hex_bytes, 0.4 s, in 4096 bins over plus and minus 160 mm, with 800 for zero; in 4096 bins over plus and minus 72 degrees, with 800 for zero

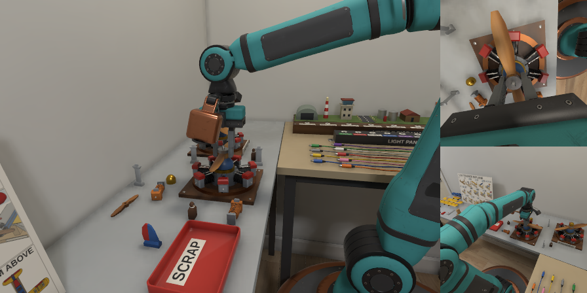R 0 247 674, 0 100 0, 97 0 -26, 30. Camera 341, -1 32 95, 100 3 0

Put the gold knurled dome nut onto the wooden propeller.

8068007D780080080098C
